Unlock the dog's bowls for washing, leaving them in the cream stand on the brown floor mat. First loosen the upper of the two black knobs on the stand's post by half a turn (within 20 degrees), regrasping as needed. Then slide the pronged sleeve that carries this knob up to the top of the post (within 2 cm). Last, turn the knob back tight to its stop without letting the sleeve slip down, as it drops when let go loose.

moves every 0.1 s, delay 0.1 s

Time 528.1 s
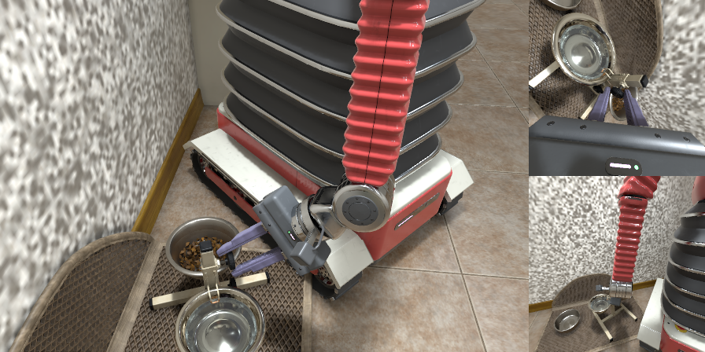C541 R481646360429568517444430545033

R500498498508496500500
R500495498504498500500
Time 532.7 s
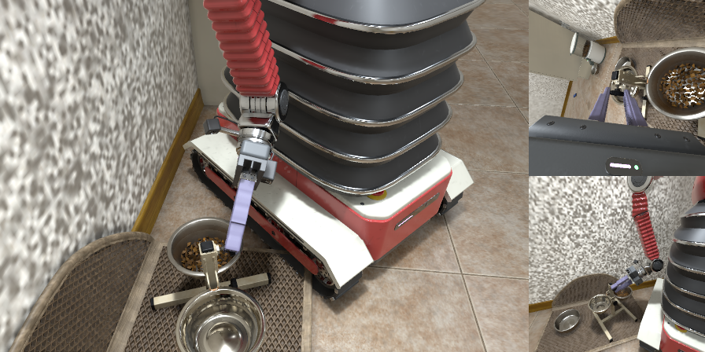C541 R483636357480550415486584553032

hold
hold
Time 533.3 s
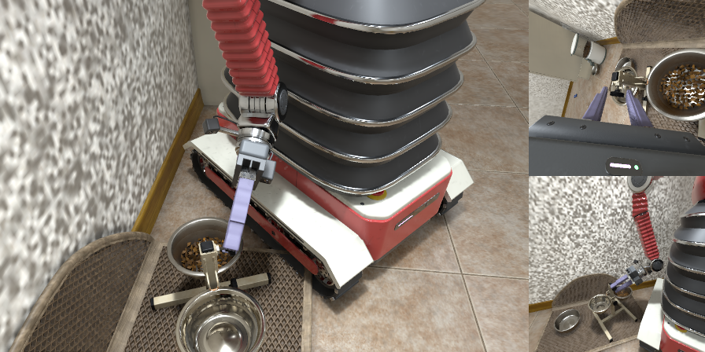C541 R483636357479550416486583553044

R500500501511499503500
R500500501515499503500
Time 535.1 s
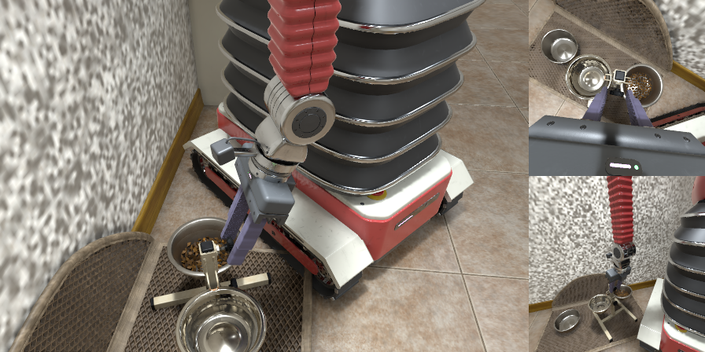C541 R483637359463593495474495596044

R499499501510500503500
R500499501510500503500
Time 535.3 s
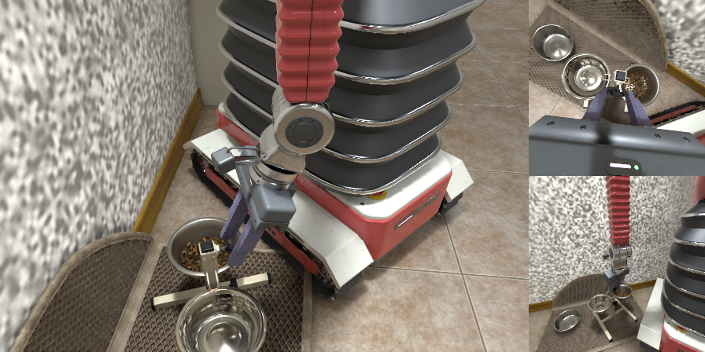C541 R482637359461592501474488596044

R500498501511500502500
R499499502512500503500
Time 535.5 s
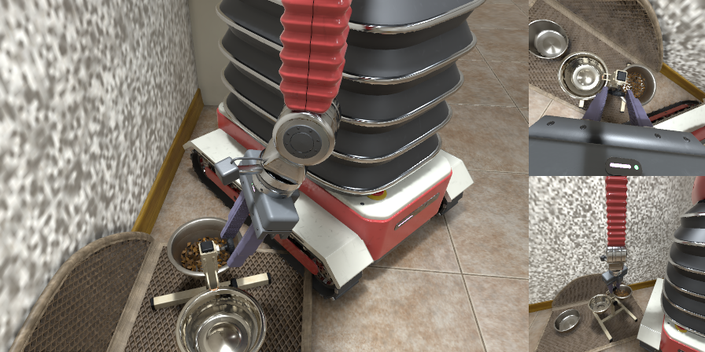C541 R482637359459591511474478594044

R499499501514500504500
R499499502516500504500
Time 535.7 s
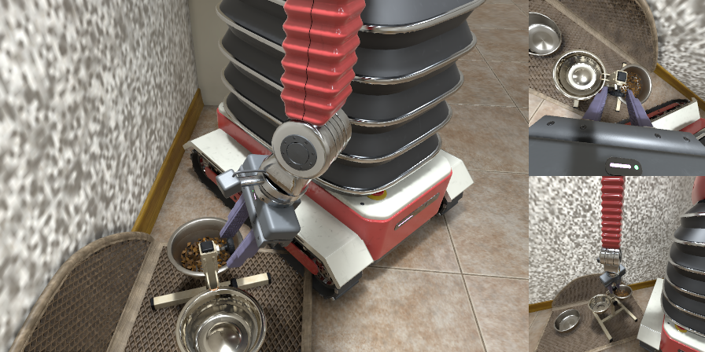C541 R482637359457588520475468591044

R500499502517501503500
R501498502516501503500
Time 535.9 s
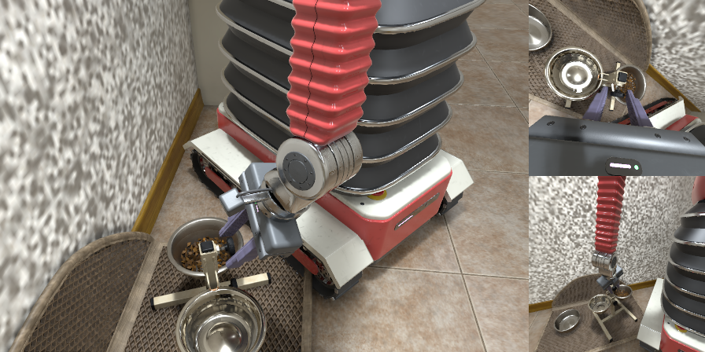C541 R482637360455584531477456587044

R500498502512500502500
R500499501507500502500
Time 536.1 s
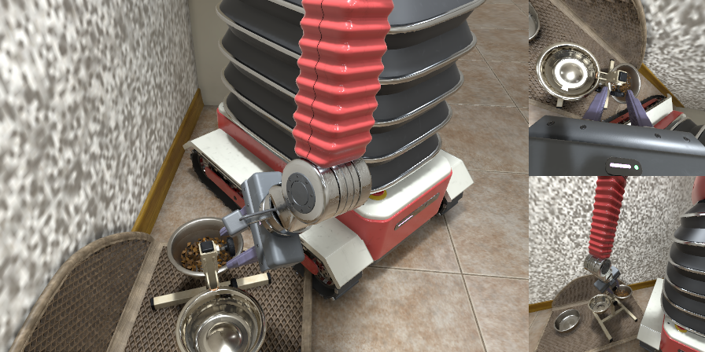C541 R482636360454581538478448583044

R500499500503500501500
hold
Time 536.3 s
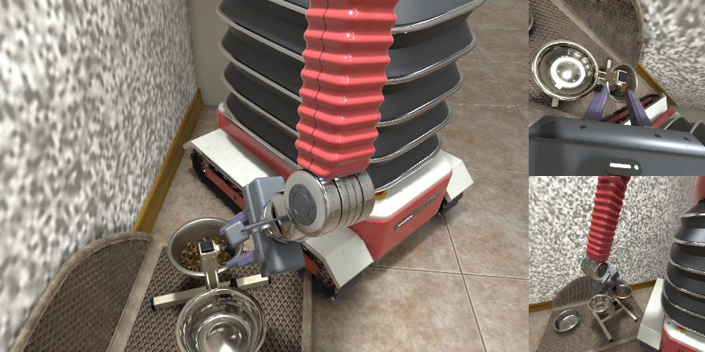C541 R482636360453578541478445580044

hold
hold
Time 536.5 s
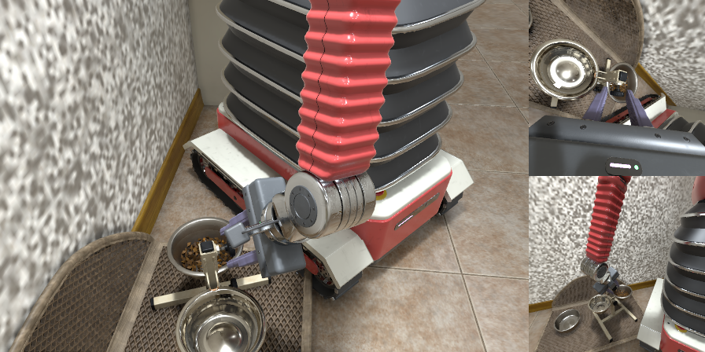C541 R482636360453578541478445580044

R501500501
R502501503500501500460
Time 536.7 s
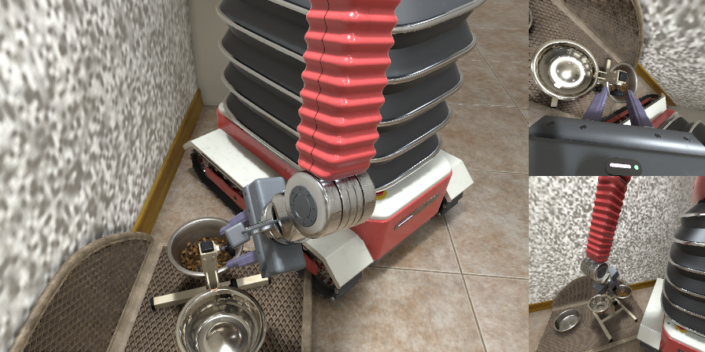C541 R483636360453578541478445580044

R501501502500501500460
R500499501500501500460
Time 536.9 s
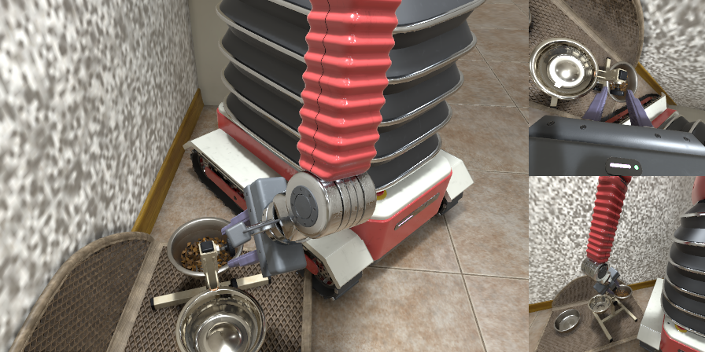C541 R483637361454578542479445580044

R500499500500500500460
R500499500500500500500
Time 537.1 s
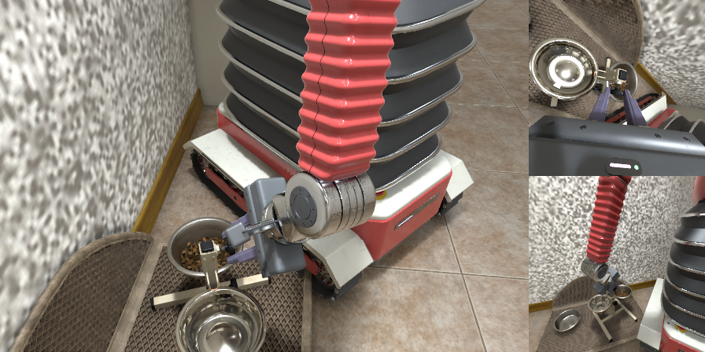C541 R483637361454578542479445581032

hold
hold
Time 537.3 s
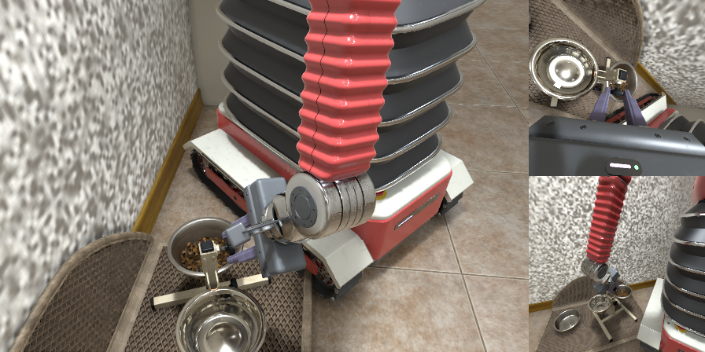C541 R483637361454578542479445581031

R500499500498500499500
R500499500495500499500
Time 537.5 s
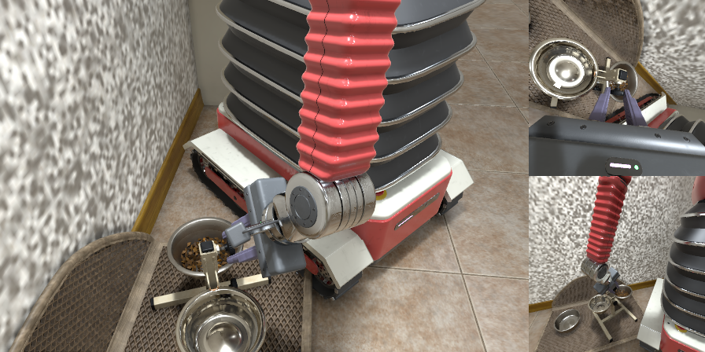C541 R483637361454578541479445581031

R500499499490500498500
R500499499486500497500
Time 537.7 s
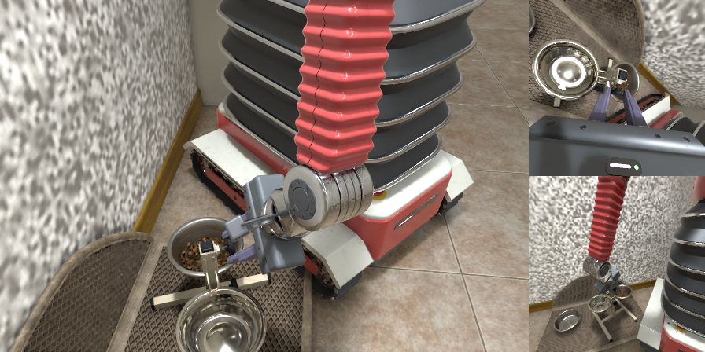C541 R483637361455581537478450584031

R500498499484500496500
R500497499485500495500
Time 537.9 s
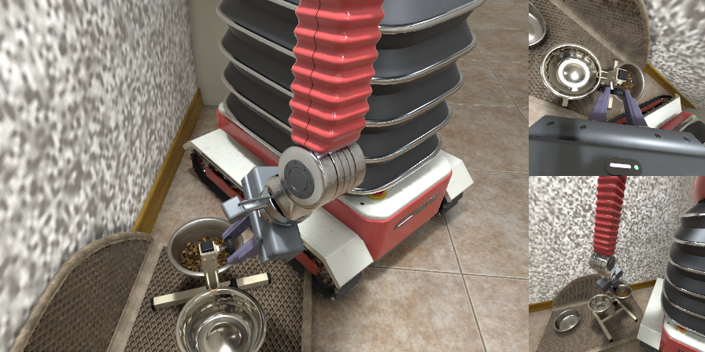C541 R483638360457586527477461589031

R500497499487501496500
R500497499489501496500
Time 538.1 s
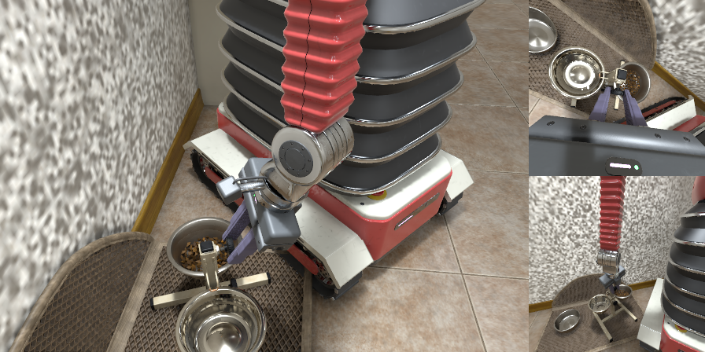C541 R483638360460590516475472593031

R501497500490501497500
R500496501490501497500
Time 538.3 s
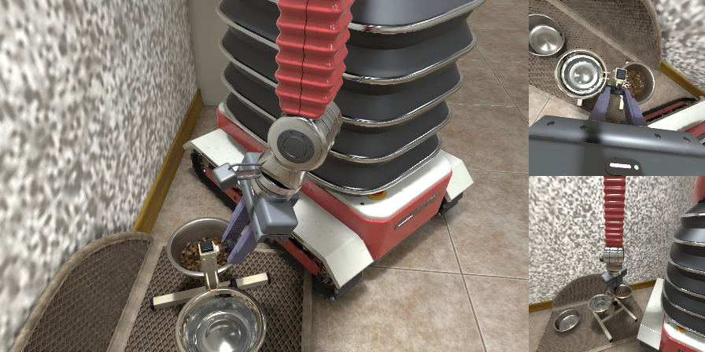C541 R483638360462592507475483595031

R500496501491501497500
R500496501491501498500
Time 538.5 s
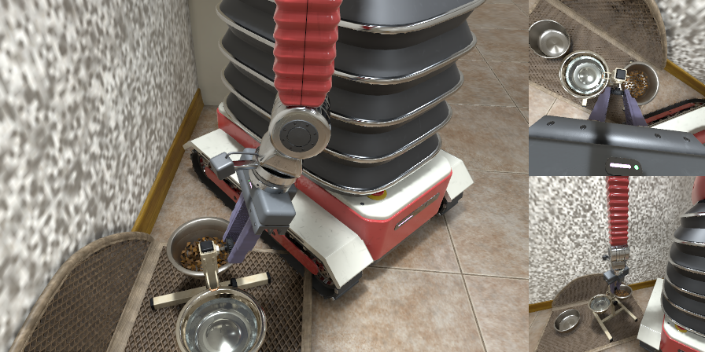C541 R483638360464593501474489596031

R499496501491501498500
R499496500490501498500
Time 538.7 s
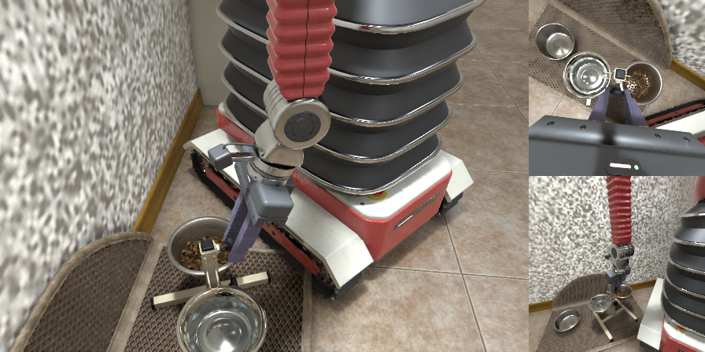C541 R483638360466594493474498596031

R499496499489501498500
R499496499488501497500
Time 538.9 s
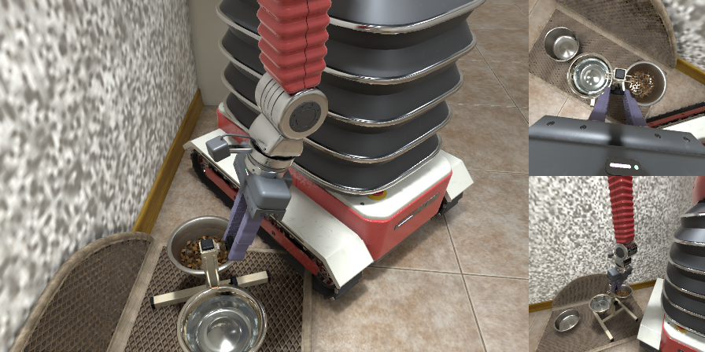C541 R483638360468594486474506596031

R498496498486501497500
R498497498483501496500
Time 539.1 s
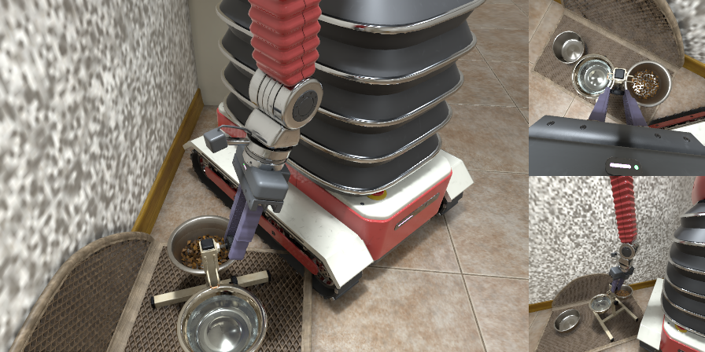C541 R484638359471593479474513596031

R498497497482501496500
R498497497482501496500
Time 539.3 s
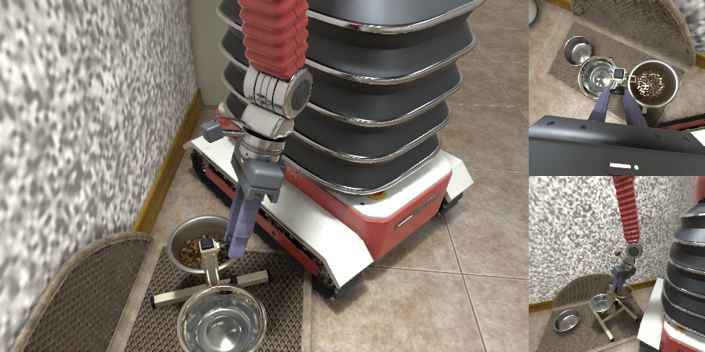C541 R484638359474591467475526593031

R498497497482501496500
R498497497482501496500
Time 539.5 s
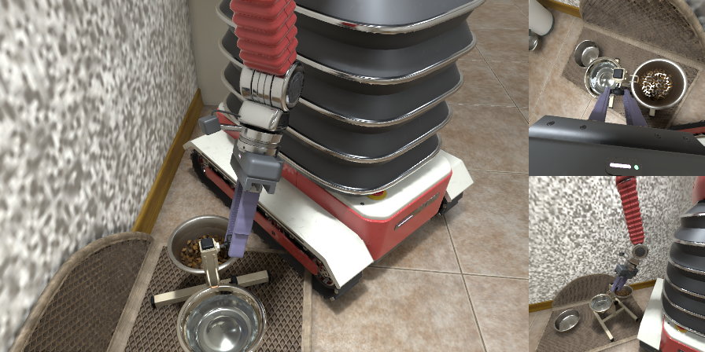C541 R484637359477587456476539589031

R498497497482501496500
R498497497484501497500
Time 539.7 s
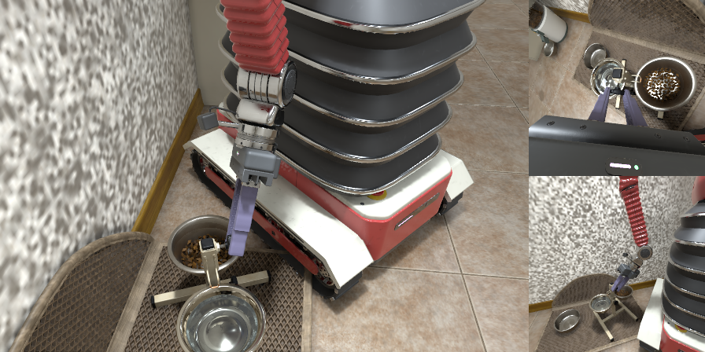C541 R484637359480580444478552582032

R498497497487501498500
R498497498491501498500
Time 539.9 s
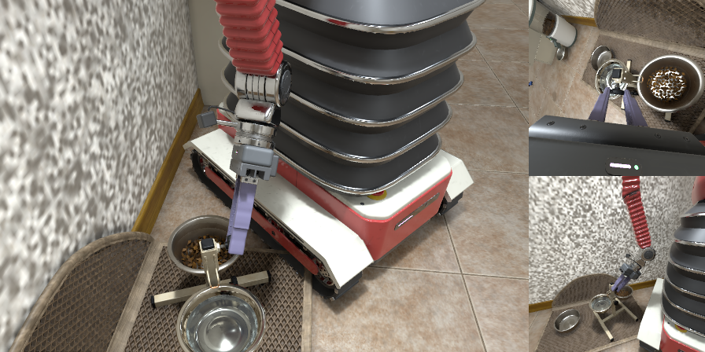C541 R484637358482576437480560578032

R498497498494500499500
hold
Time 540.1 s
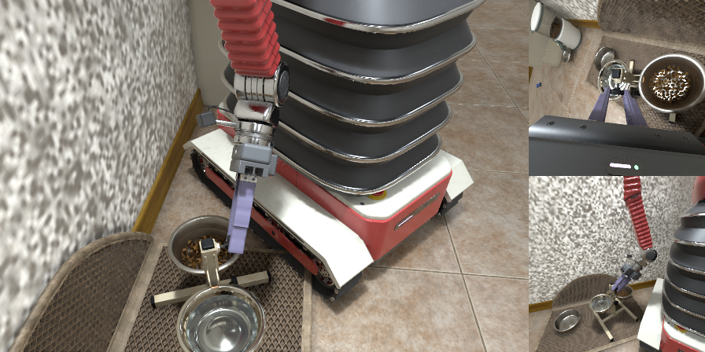C541 R484637358483574435481562576031

hold
hold
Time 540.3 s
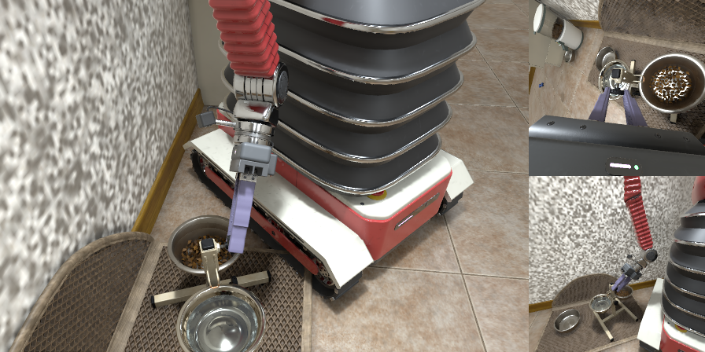C541 R484637358483573434481563575031

R498498498499500501513
hold
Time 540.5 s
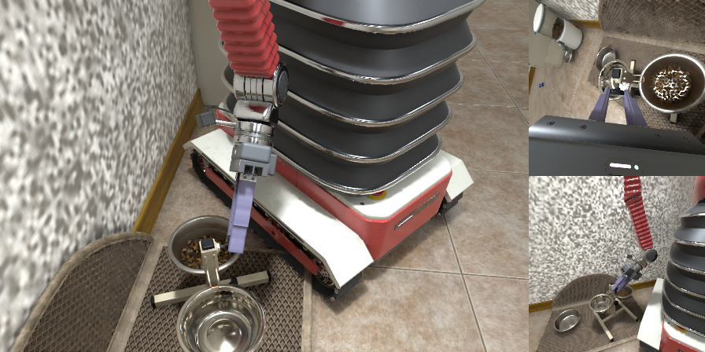C541 R484637358483573434481563575031

hold
hold
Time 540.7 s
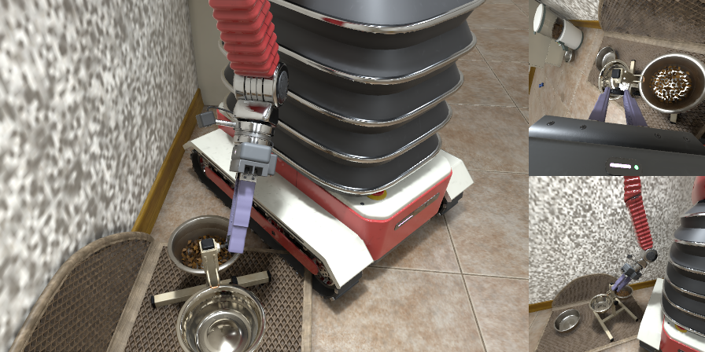C541 R484637358483573434481563575035

hold
hold
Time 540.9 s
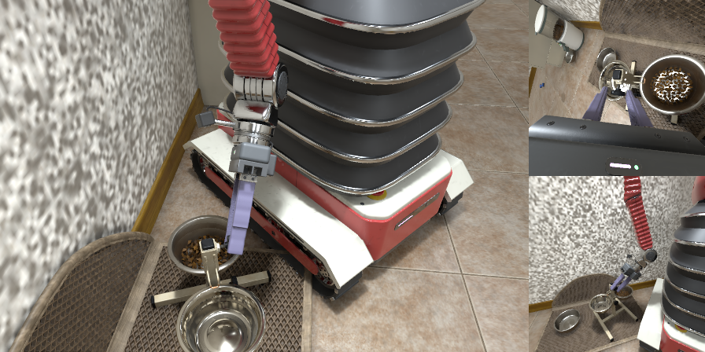C541 R484636358482573434480563575044

R500498501
R500496503502500501500
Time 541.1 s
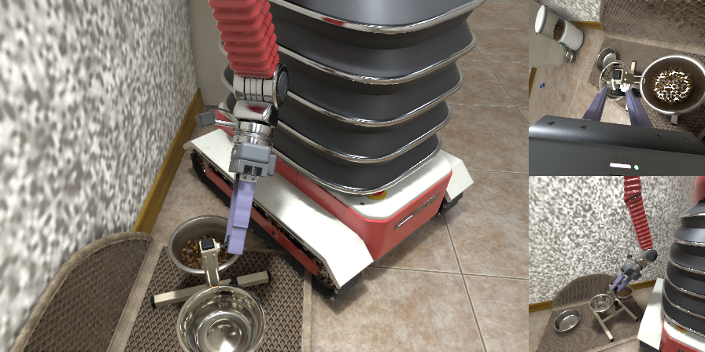C541 R484636358482573434480563575044

R501491506506500502507
R505482511511500503500
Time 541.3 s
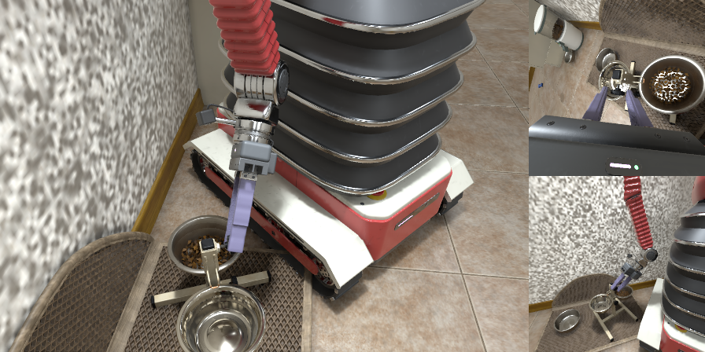C541 R484636359481574435480561576044

R508474515514500503522
R511468514516500504500
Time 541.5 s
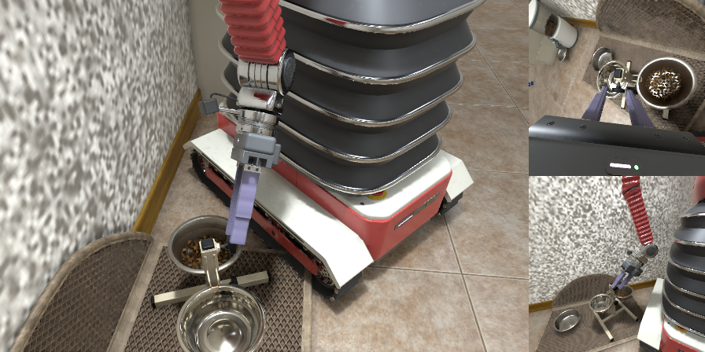C541 R485631362480579442478554581050

R512466512516500504519
R511472508512500503500
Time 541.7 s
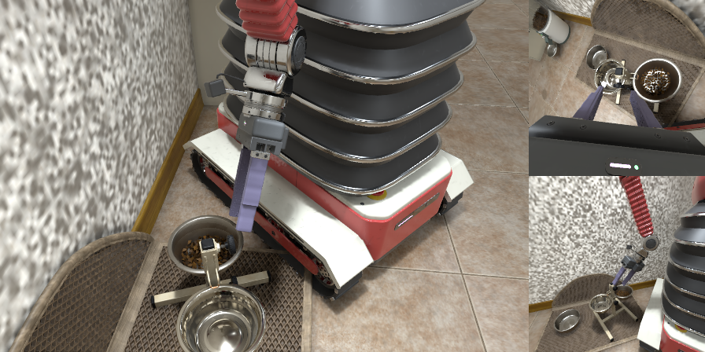C541 R488623365477586454477541588073

R508481505508501502500
R504490502
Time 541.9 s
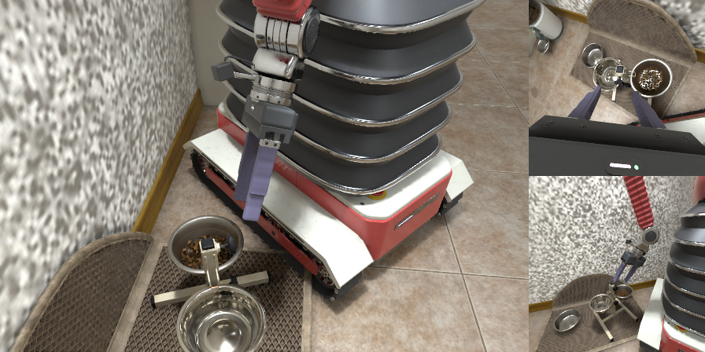C541 R490619366476588458476536590074

R501496500502500501500
hold
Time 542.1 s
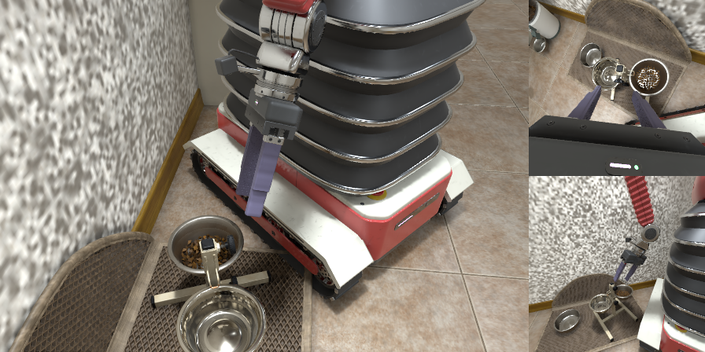C541 R490618366475588461476534591074

hold
hold
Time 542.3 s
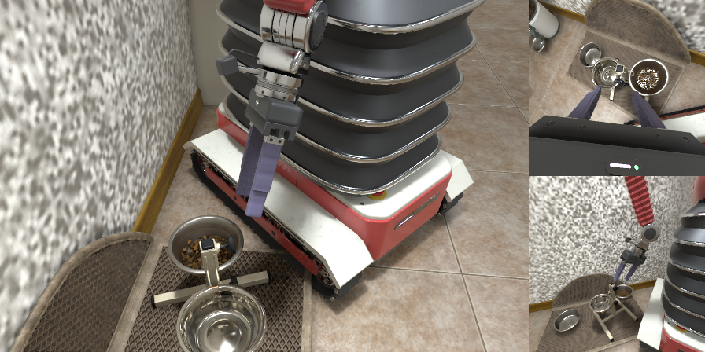C541 R490618366475589461476533591074

hold
hold
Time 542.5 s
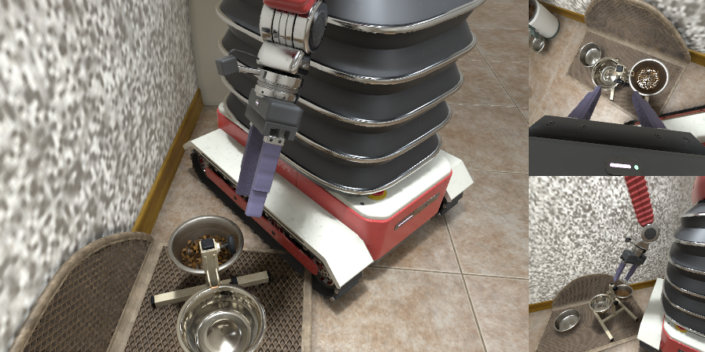C541 R490618366475589461476533591074

hold
hold
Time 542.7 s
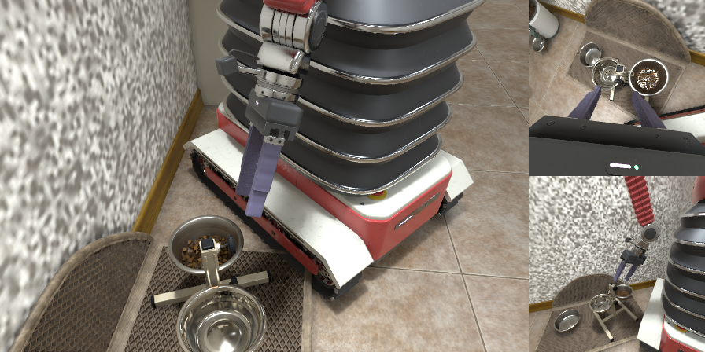C541 R490618366475589461476533591074

hold
hold
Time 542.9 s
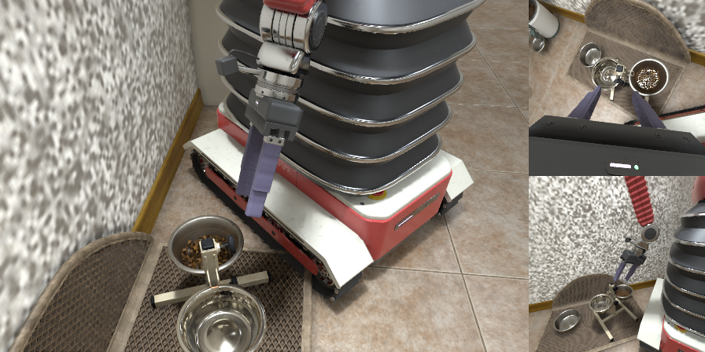C541 R490618366475589461476533591074

hold
hold
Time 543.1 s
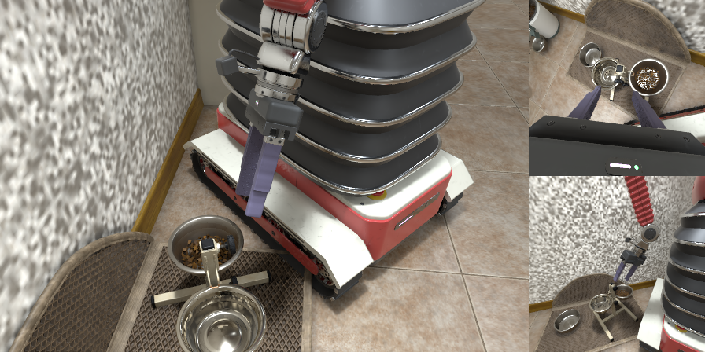C541 R490618366475589461476533591074

hold
hold
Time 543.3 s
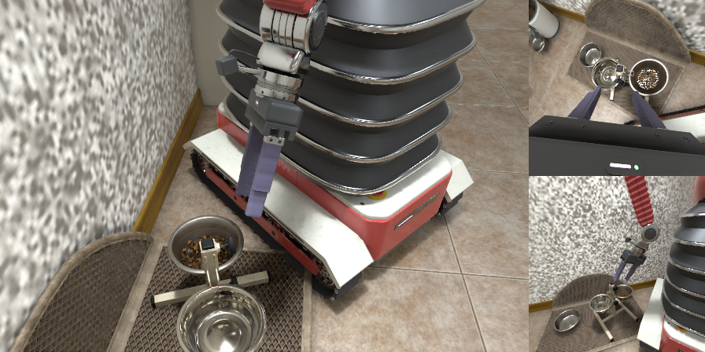C541 R490618366475589461476533591074

hold
hold
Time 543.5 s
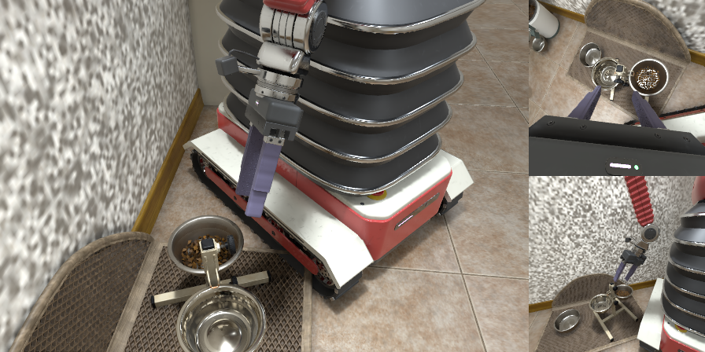C541 R490618366475589461476533591074

done
